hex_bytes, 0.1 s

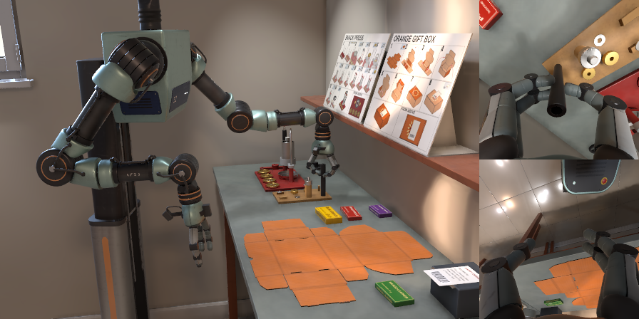R -122 565 1207, 14 99 -1, 12 0 99, 74, tips 0 -46 145, 12 45 147, -12 45 147. L 300 556 1842, 0 100 0, -84 0 54, 11, tips 0 15 129, 12 -14 131, -12 -13 131. Base. Camera 645, -1 25 97, 100 4 0

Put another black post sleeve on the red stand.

80080080080080080068F800800800800800800800800800800800800800800800FFF8007D97EA8008207EA8008187E9800800800
